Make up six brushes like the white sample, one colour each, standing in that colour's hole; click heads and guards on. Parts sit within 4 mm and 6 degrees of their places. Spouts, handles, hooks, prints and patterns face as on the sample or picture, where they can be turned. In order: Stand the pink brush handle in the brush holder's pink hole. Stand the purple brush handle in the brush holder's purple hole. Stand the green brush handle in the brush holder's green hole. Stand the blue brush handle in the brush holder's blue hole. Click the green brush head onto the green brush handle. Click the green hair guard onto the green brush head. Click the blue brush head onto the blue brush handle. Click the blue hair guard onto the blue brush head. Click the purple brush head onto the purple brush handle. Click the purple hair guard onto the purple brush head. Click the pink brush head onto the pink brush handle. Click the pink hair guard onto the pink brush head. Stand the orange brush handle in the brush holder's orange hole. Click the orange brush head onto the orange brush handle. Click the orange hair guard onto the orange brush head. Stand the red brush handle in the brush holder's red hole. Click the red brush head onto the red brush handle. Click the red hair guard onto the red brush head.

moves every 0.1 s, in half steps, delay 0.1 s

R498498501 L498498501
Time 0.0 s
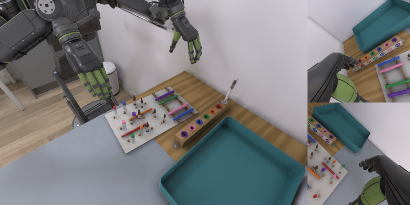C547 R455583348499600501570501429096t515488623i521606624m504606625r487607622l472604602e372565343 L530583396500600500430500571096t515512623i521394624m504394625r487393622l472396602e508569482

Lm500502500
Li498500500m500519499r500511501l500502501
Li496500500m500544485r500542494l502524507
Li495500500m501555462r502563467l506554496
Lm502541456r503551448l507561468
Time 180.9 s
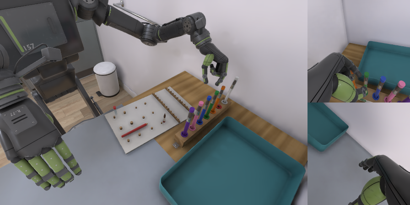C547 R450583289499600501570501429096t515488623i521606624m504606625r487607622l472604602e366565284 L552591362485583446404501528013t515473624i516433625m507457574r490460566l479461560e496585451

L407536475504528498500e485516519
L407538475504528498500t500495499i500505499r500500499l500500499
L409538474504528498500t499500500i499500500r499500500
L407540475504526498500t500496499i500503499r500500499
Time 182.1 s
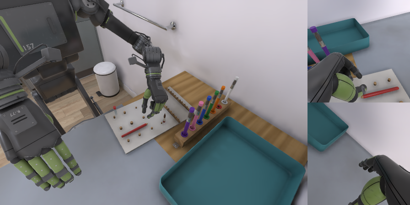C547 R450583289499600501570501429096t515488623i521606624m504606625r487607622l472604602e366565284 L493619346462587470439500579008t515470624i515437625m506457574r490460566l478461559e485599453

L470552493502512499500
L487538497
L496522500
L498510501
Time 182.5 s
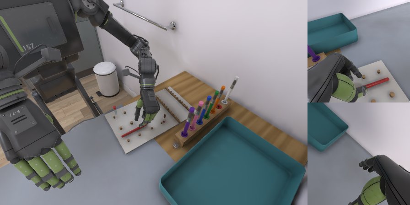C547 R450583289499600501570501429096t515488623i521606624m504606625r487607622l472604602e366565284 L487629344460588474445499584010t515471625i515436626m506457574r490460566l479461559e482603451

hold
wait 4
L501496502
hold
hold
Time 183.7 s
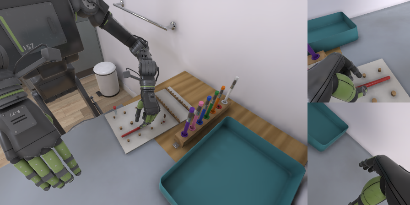C547 R450583289499600501570501429096t515488623i521606624m504606625r487607622l472604602e366565284 L487631345460588474445499584010t515471625i515436626m506457574r490460566l479461559e481603452

L497532504502502499500t500494500i501506500
L496524502
L498514501500500500500t499494500i500506500
Lt499495500i500506500
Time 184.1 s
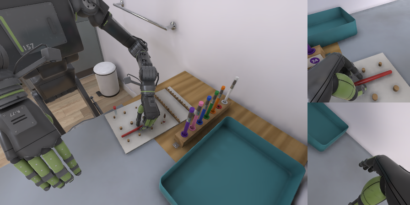C547 R450583289499600501570501429096t515488623i521606624m504606625r487607622l472604602e366565284 L487638345460588475446499584003t516467625i516440626m506457574r490460566l479461559e480605453

Lt499494500i500506500
Lt499493499i500504499
Lt500495498i501505498
Lt500491497i501508497m500500498r500500498l500500499
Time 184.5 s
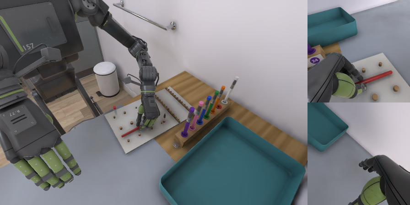C547 R450583289499600501570501429096t515488623i521606624m504606625r487607622l472604602e366565284 L487638345460588475446499584000t516466626i516444626m506457574r490460566l479461559e480605453

L498494501t500490496i501509497m500500497r500500497l501500497
L498480501i501508498m500500497
L506456504499502498500m500500497r500500497l501499497
L514440511499504494500t501493498i501506498m500500497r500500497
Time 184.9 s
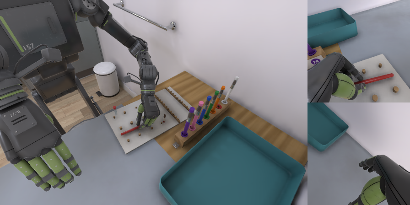C547 R450583289499600501570501429096t515488623i521606624m504606625r487607622l472604602e366565284 L487635345460588475446499584000t515464624i516444626m506457571r490460563l479461557e480605452

L530442521498510483500t501495499m500500497l500499498
L545454529500514473500r500499498
L548464530501516470500
L546470531498518470500t502493498i501505498
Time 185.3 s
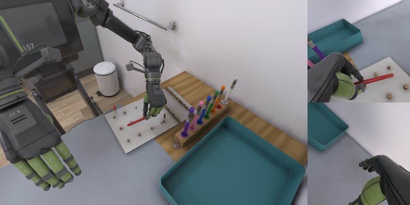C547 R450583289499600501570501429096t515488623i521606624m504606625r487607622l472604602e366565284 L496624350472593478453507588000t515465625i516445626m506457568r490459560l479460554e485598455

L546474531498518470500
L547476532500518469500
L549476532500518469500
L552476532499518467500
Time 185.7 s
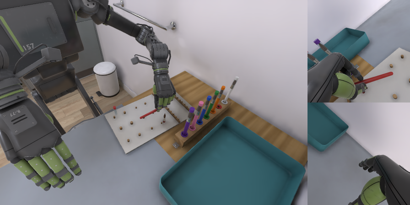C547 R450583289499600501570501429096t515488623i521606624m504606625r487607622l472604602e366565284 L507619357492598480469517594000t516465625i516444626m506457568r490459560l479460554e489590462

L552478532498518470500
L552480532498518470500
L551480535499518467500
L551480535500518469500
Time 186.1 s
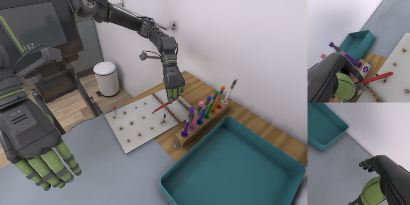C547 R450583289499600501570501429096t515488623i521606624m504606625r487607622l472604602e366565284 L520615364512597478487523596000t516465625i516444626m506457568r490459560l479460554e491583469

L552478532500518469500
L552478532498518470500
L552480532497518468500
L551482531499516467500
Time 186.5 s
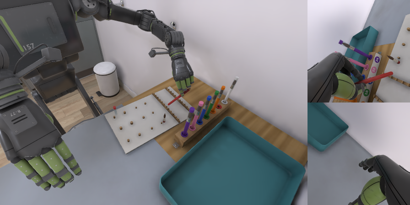C547 R450583289499600501570501429096t515488623i521606624m504606625r487607622l472604602e366565284 L533611371531591475506525597000t516465625i516444626m506457568r490459560l479460554e491576475

L551484526499518467500
L551484522500518469500
L553486521500518469500
L553486516499518467500
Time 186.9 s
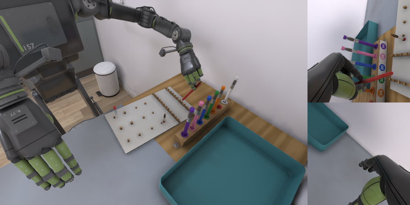C547 R450583289499600501570501429096t515488623i521606624m504606625r487607622l472604602e366565284 L546607376549582469524522595000t516465625i516444626m506457568r490459560l479460554e491573477

L553490512499518467500
L551490508499518467500
L553492503499518467500
L552496497501518466500
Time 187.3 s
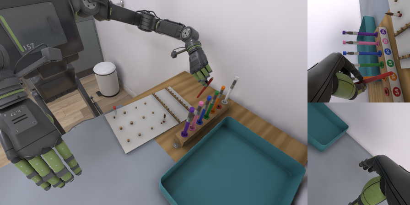C547 R450583289499600501570501429096t515488623i521606624m504606625r487607622l472604602e366565284 L559605378562568460542515590000t516465625i516444626m506457568r490459560l479460554e491577475

L552498483500516469500
L554504473501516470500
L549508469499512476500
L543510470498508483500
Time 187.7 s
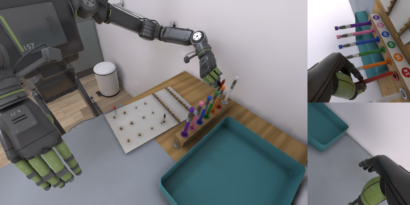C547 R450583289499600501570501429096t515488623i521606624m504606625r487607622l472604602e366565284 L571605374570553452555504584000t516465625i516444626m506457568r490459560l479460554e493584463

L523512480500504491500
L507512492
L500506500
hold
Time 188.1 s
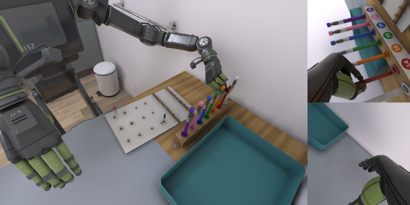C547 R450583289499600501570501429096t515488623i521606624m504606625r487607622l472604602e366565284 L576609370571549449557501582000t516465625i516444626m506457568r490459560l479460554e495586453

hold
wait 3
L496496500
hold
hold
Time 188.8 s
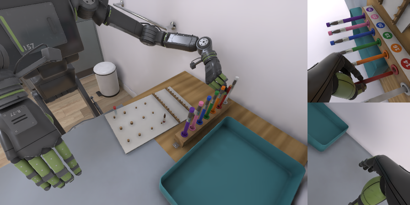C547 R450583289499600501570501429096t515488623i521606624m504606625r487607622l472604602e366565284 L576609370571549449557501582000t516465625i516444626m506457568r490459560l479460554e495586453

hold
L496496500
L494498501
L492500502498500501500
L492498502
L493500499498502501500
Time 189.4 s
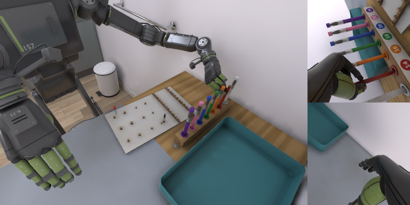C547 R450583289499600501570501429096t515488623i521606624m504606625r487607622l472604602e366565284 L576609370571549450557501582000t516465625i516444626m506457568r490459560l479460554e494587454

L494504501
L496508500
L497508499
L497508499
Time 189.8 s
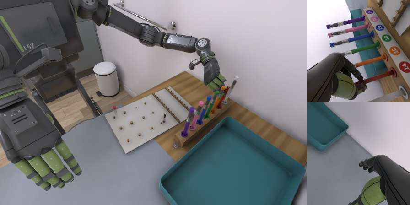C547 R450583289499600501570501429096t515488623i521606624m504606625r487607622l472604602e366565284 L575610370570549448558503581000t516465625i516444626m506457568r490459560l479460554e494587454

L498508501
L496506502
L496506500
L497506499
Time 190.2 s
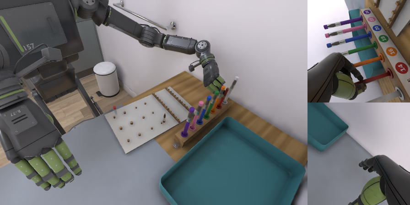C547 R450583289499600501570501429096t515488623i521606624m504606625r487607622l472604602e366565284 L575613370570549448558503582000t516465625i516444626m506457568r490459560l479460554e494588453

L497506499
L498506501
L498508501
L496506500
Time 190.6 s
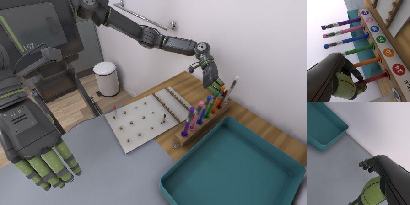C547 R450583289499600501570501429096t515488623i521606624m504606625r487607622l472604602e366565284 L575615370571549448558503581000t516465625i516444626m506457568r490459560l479460554e493589452

L496506500
L497506499
L497508499
L497506499
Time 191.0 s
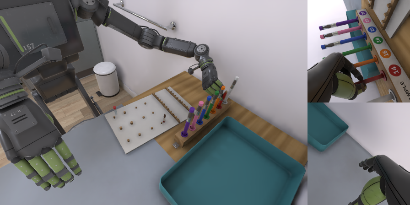C547 R450583289499600501570501429096t515488623i521606624m504606625r487607622l472604602e366565284 L575617370571549448558503582000t516465625i516444626m506457568r490459560l479460554e493590452

L496508502
L496506502t500497499i500503499
Lt499500500i500501500
L497498499t500502500i500498500
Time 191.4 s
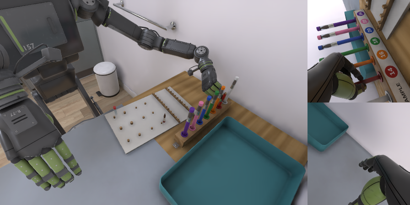C547 R450583289499600501570501429096t515488623i521606624m504606625r487607622l472604602e366565284 L575620370570549448558503581000t516465625i516444626m506457568r490459560l479460554e492591451

Lt501504500i500496500
Lt500507500i499491500m500500502r500500502l500500501
Li499492500r500501503l500501502
Lt499503500m500500504l500502503
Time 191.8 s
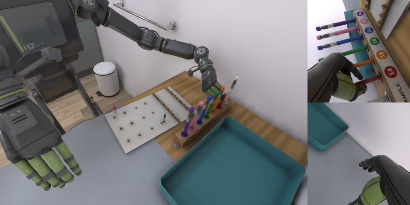C547 R450583289499600501570501429096t515488623i521606624m504606625r487607622l472604602e366565284 L575620370570549448558503581006t516469625i516440626m506457569r490459560l479460554e492591451

Lr500501503l501501503
L493494504t500499500l500500502
L487488509m500500502r500500502l500500502
L475482512499498503500e495496536
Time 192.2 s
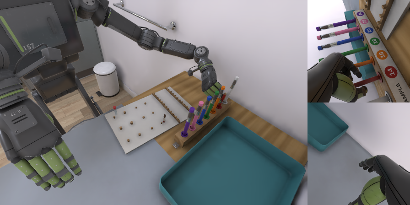C547 R450583289499600501570501429096t515488623i521606624m504606625r487607622l472604602e366565284 L575619370570549448558503582011t515472625i515435626m506457572r490460564l479461558e492591451

L461478512497496508500i500501500r500500501
L455482509497496517500
L462486501497494526500
L468490494496490533500
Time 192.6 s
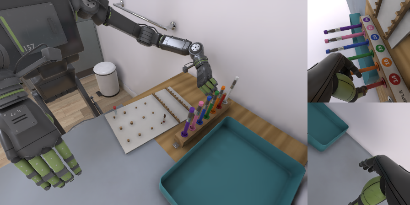C547 R450583289499600501570501429096t515488623i521606624m504606625r487607622l472604602e366565284 L568616373568553449555508583010t515471625i515435626m506457574r490460566l478461559e490590461

L472494494496488533500
L473494495498488532500
L473494495498488532500
L472492494498486532500t500501500i500499500
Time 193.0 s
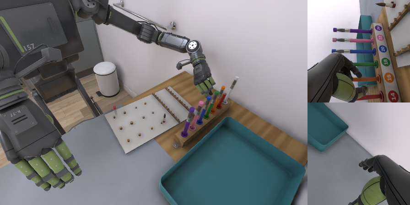C547 R450583289499600501570501429096t515488623i521606624m504606625r487607622l472604602e366565284 L562616372557567454544522587010t515471625i515435626m506457574r490460566l478461559e491587464

L472494494498484532500
L474494493498482532500
L472496494500482531500
L472494494499482530500
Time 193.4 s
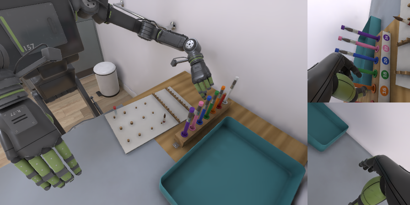C547 R450583289499600501570501429096t515488623i521606624m504606625r487607622l472604602e366565284 L556616371546578458529531590011t515472625i516435626m506457574r490460566l478461559e491585466

L472496494499482530500e506482508
L472496494499480530500
L471496492499478530500
L471496490499478530500
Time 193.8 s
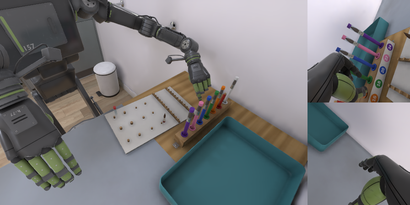C547 R450583289499600501570501429096t515488623i521606624m504606625r487607622l472604602e366565284 L550616369531588464506536593012t515472625i516434626m506457574r490460566l478461559e492581468

L471498492500476527500
L472498494500476527500
L471498492500476527500
L471498492499474525500
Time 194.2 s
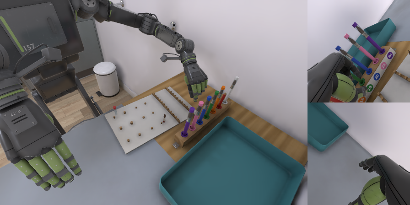C547 R450583289499600501570501429096t515488623i521606624m504606625r487607622l472604602e366565284 L543616368517593468481535592012t515472625i516434626m506457574r490460566l478461559e493578470

L471498492499474525500
L471498492499474525500
L470500493496472524500
L471500494496472524500
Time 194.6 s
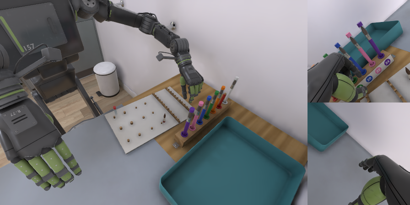C547 R450583289499600501570501429096t515488623i521606624m504606625r487607622l472604602e366565284 L537616366505595470458529586012t515472625i516434626m506457574r490460566l478461559e493578470

L471500494497472521500
L471498492497472521500
L471500492495470522500
L475500495495470521500
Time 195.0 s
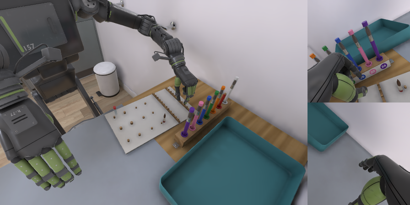C547 R450583289499600501570501429096t515488623i521606624m504606625r487607622l472604602e366565284 L531617364496595468436522574012t515472625i516434626m506457574r490460566l478461559e491581470

L473500495494470519500
L471500494493470517500
L471502494493470517500
L473500495491470518500
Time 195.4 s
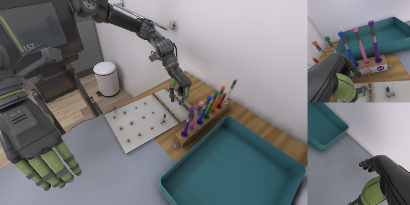C547 R450583289499600501570501429096t515488623i521606624m504606625r487607622l472604602e366565284 L525617363490592462418514556012t515472625i516434626m506457574r490460566l478461559e489586469

L473500495491470518500
L473502495490470516500
L473504495489472514500
L474504497490474512500
